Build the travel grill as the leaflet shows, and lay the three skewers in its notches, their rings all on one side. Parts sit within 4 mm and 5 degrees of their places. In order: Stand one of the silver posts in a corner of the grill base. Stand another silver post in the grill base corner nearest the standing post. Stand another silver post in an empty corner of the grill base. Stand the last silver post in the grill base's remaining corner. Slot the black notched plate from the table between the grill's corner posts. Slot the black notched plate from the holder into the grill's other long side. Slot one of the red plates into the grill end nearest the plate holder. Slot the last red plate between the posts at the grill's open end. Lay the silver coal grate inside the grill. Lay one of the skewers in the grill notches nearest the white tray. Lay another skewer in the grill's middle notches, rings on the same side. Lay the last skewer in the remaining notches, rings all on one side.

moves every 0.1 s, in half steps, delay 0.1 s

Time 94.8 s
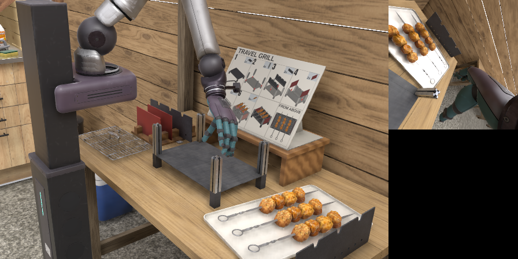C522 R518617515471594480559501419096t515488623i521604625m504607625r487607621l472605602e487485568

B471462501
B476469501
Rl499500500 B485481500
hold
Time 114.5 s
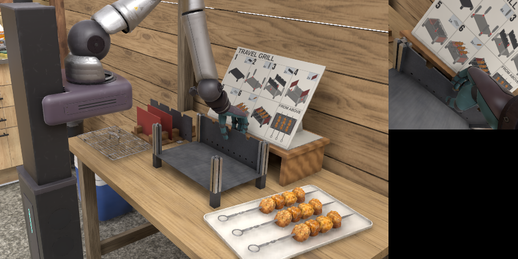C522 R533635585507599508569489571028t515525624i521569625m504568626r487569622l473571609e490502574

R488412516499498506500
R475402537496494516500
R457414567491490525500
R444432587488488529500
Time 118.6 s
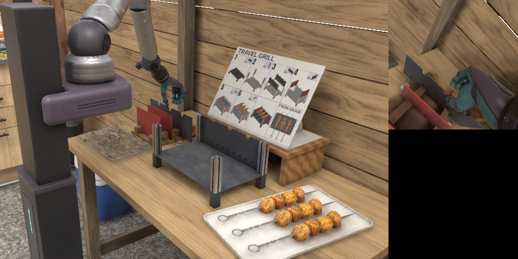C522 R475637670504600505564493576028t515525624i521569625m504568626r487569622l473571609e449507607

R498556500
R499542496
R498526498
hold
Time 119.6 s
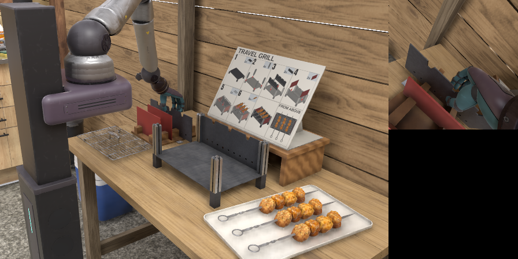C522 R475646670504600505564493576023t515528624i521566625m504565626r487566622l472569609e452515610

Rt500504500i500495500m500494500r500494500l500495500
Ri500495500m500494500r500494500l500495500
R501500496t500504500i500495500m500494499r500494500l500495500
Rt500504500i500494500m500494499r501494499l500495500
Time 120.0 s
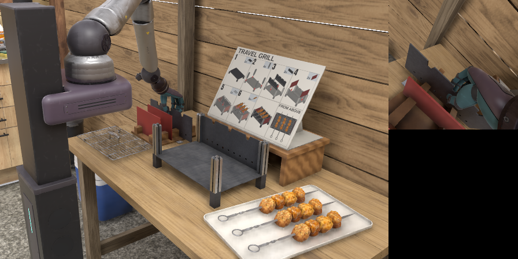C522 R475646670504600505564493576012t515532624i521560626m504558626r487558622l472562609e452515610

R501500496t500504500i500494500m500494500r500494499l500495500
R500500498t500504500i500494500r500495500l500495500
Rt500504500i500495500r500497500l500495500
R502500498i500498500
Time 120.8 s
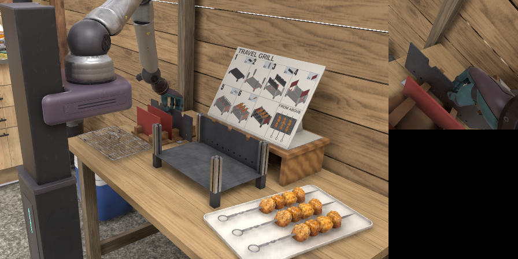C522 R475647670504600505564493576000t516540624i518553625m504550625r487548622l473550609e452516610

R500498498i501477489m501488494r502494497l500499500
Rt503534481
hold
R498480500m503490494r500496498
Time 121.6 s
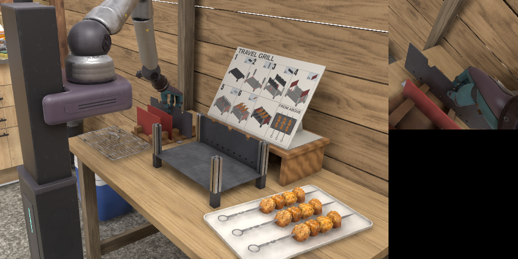C522 R475639670504600505564493576000t517540624i522552626m502549625r487546621l473549609e448507607

R501364480500488500500t501535480
R502376470500480500500
R505388462500474500500
R506386454500468500500
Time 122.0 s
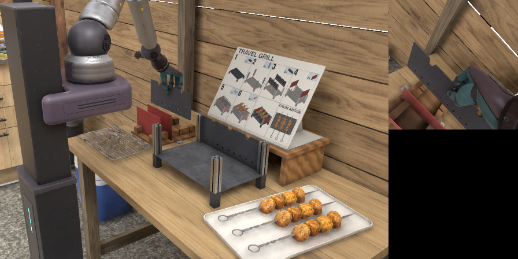C522 R475618667505600506558493581000t518540623i522553626m502548625r487545621l473549609e447490596

R507378446500460500500
R508370439500454500500t499535480i497476487m503490494
R511366431498450500500
R512366427498448498500
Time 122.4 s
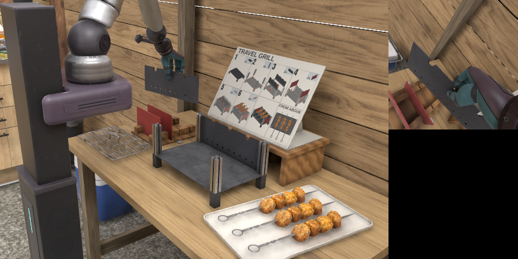C522 R476599659503600507539493592000t518540623i521553626m503548625r487545621l473549609e455476576

R512370425498446498500
R510374425500444500500e541464348
R512378423500442500500e527474358
R513382421500440500500t498535480r501498499e511480374
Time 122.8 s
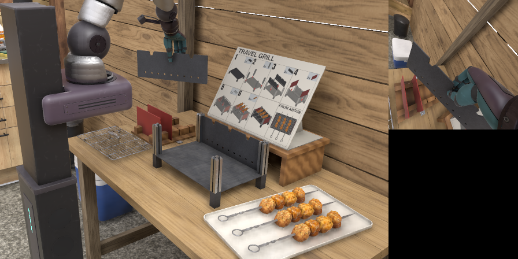C522 R478581649502600506514493599000t518540623i521553626m504549625r487545621l473549609e460470556

R513386419500438500500e498486395
R511396419500436500500e491490416
R511406419500436502500e491494434
R511420419500436502500e497498449
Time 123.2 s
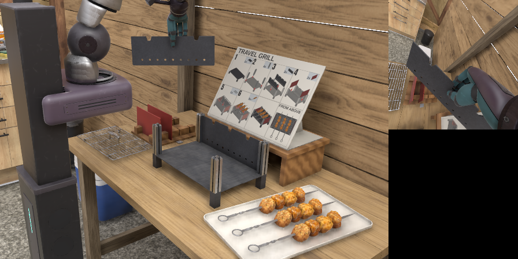C522 R480562635501600507475494597000t518540623i521553626m504549625r488545621l473549609e460466534

R513432419500438502500e505502460
R513446419500438502500t497534480e513506467
R513456419500438502500e520510472
R513468419500436502500e528514475
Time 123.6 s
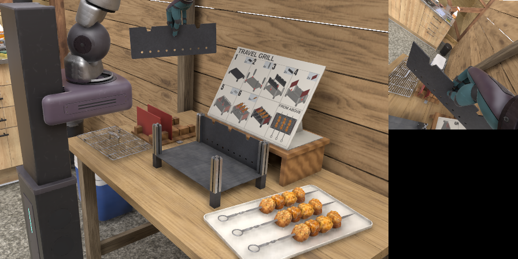C522 R482552622499600506443494582000t517540623i521553626m504549625r488546621l473549609e460466528

R513480419500436502500e533518478
R513492419500436502500e539520481
R511504419500438502500
R511514419500438502500
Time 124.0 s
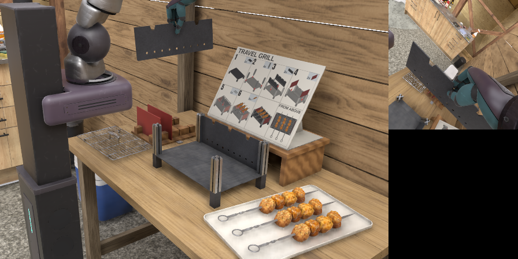C522 R484550608497600505418495557000t517540623i521553626m504549625r488546621l473549609e465469525

R513524419500438502500t496534481
R513532419500436502500
R513542421500436502500
R511550421500438502500
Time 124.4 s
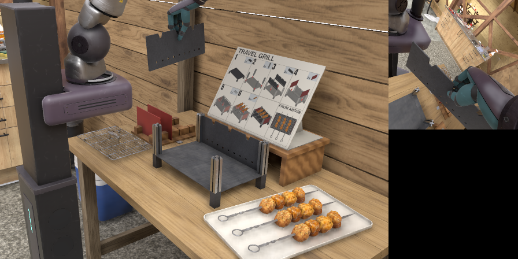C522 R486555595495600504403494525000t517540623i521552626m504549625r488546621l473549609e472473522

R511558421500438500500
R511564421500438500500
R511568421500438500500
R511572421500438500500
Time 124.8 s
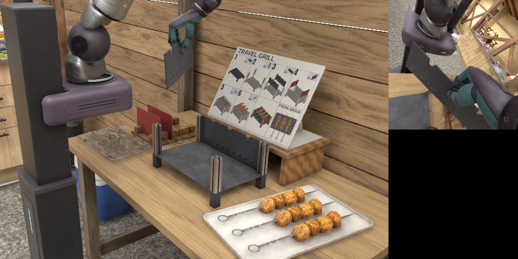C522 R488564584494600502400494494000t517540623i521552626m504549625r488546621l473549609e477477520

R511574421500438500500
R511576421500438500500
R510576423500440500500
R510574427500442500500t495534481i497476487
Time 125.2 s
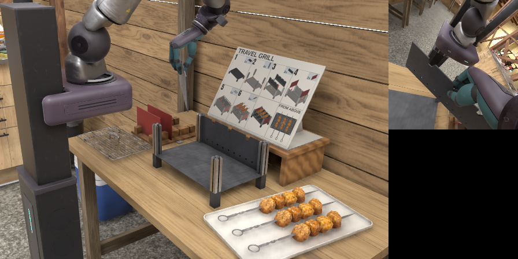C522 R490579569494600500410494456000t517540623i521552626m504549625r488546621l473549609e485483518

R509570431500446500500
R508564441498452500500
R505560450498462500500
R503556464500472500500
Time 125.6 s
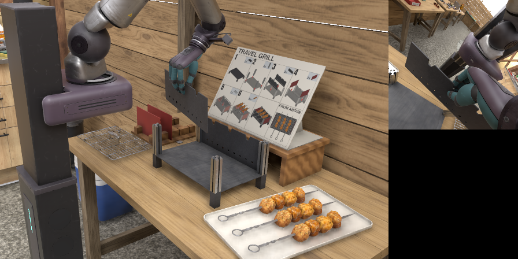C522 R492591558493600498428494431000t517540624i522552626m504549625r488546621l473549609e489488517

R501550476500482500500
R500540486
R499528494500494498500
R498516498
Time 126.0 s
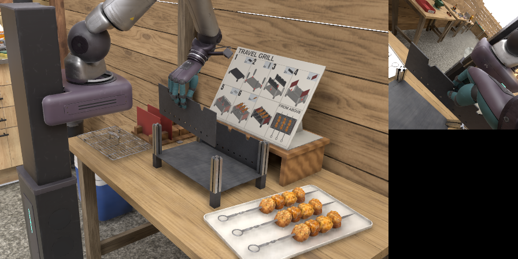C522 R493600554493600497435494424000t517540624i522552626m504549625r488546621l473549609e493492517

hold
hold
hold
Rt494534481
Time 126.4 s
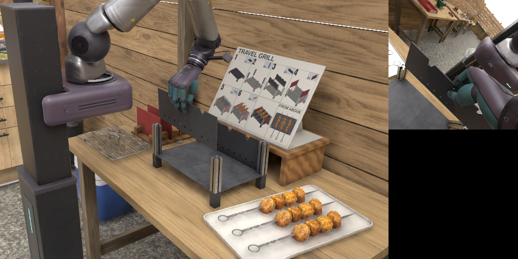C522 R493602554494600497436494423000t517540624i522552626m504549625r488546621l473549609e494493517

hold
hold
hold
R496494499
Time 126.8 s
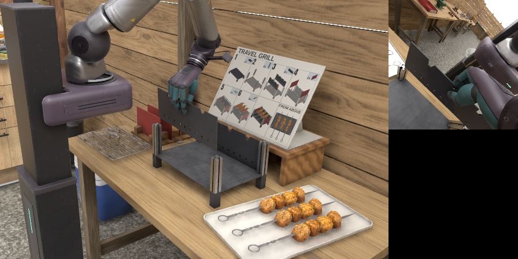C522 R493602554494600497436494423000t516539624i522552626m504549625r488546621l473549609e494493517

hold
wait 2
R498496502
R498498502498500502500
R498500502
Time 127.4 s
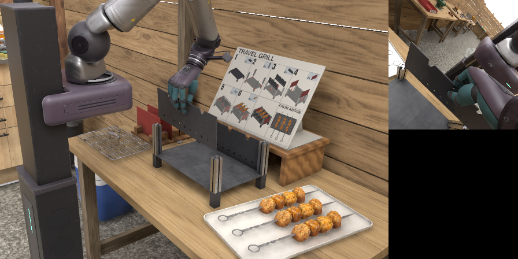C522 R493602555494600497436494423000t516539624i522552626m504549625r488546621l473549609e494492517

R498500502496500501500
R498498502
R498498502
R498498502498500502500
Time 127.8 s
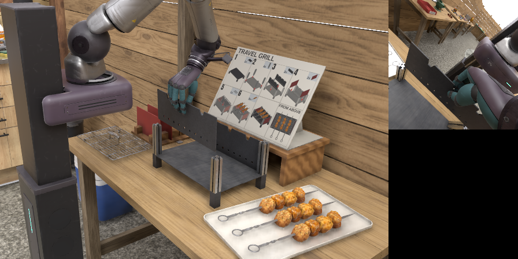C522 R492603555493600495436492424000t516539624i522552626m504549625r488546621l473549609e495494519

R498498502
R498498502498500502500
hold
hold
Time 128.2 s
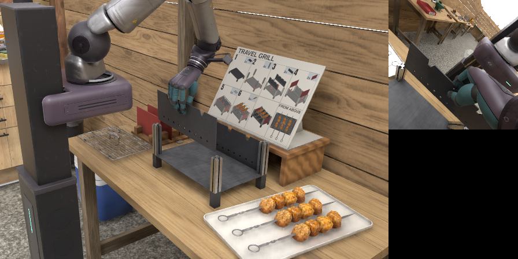C522 R492603555492600494436491424000t516539624i522552626m504549625r488546621l473549609e496495520

hold
R500498498500500502500
R501504496499500504500
R501508496
R501508496
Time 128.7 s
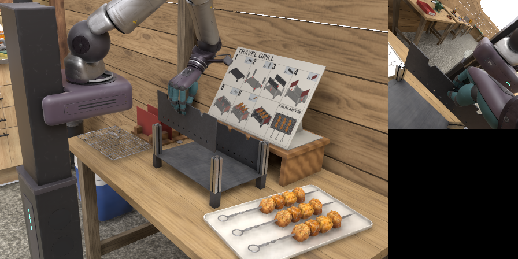C522 R492604555491599494436489424000t516539624i522552626m504549625r488546621l473549609e497496520

R501506496502500502500
R501506496
R501504494
R501502492502500500500
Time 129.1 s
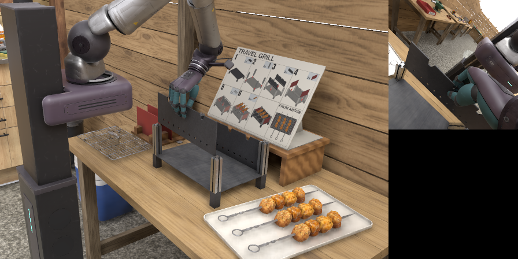C522 R493606555489599494436489424000t516539624i522552626m504549625r488546621l473549609e498497520

R501498494502498500500
R499496496
hold
hold
